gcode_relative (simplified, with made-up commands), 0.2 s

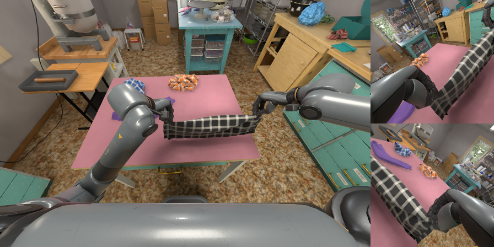R 466 -313 293, -4 7 -100, 94 34 -1, 0, tips 17 50 119, 24 56 124, 6 58 124, -13 53 121. L 431 69 293, -6 -16 -98, -97 25 1, 0, tips 16 -45 121, 24 -56 124, 6 -56 124, -13 -51 121. Base. Head 0 54. Camera 123 0 700, 58 0 -81, 0 -100 0

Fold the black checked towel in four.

T1 G91 G1 X-0.2 Y-0.3 Z-0.5
